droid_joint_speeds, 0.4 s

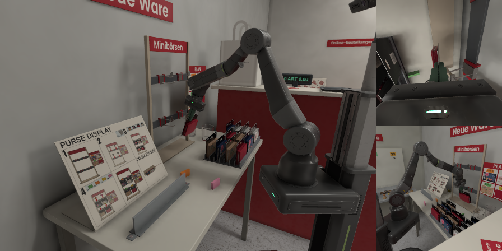R joints 39 38 75 4 48 -101, 501 -424 198, 28 -16 -95, 82 -47 32, 1. Torso joints 524. Base. Camera 534 813 524, -2 -96 -29, -100 2 1

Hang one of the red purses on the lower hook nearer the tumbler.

[-0.01, 0.11, -0.12, -0.01, 0.01, 0.02, 1.00, 0.000, 0.000, 0.000, 0.000]
